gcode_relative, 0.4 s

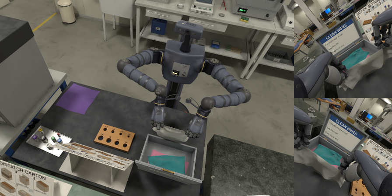R 626 -54 1019, 5 16 -99, 100 1 5, 0, tips 12 44 120, 22 49 125, 5 55 123, -12 45 119, -28 49 109. L 637 106 1018, 3 -16 -99, -99 15 -6, 0, tips 17 -33 123, 21 -48 125, 4 -46 125, -12 -47 122, -28 -49 109. Base. Camera 1237 -67 2005, -63 -9 -77, -22 97 6

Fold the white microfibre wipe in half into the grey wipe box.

T1 G91 G1 X22.8 Y6.7 Z4.1 A-0.1 B-0.9 C0.6 S0.0
T2 G91 G1 X22.9 Y6.6 Z5.0 A-0.1 B-0.4 C0.3 S0.0
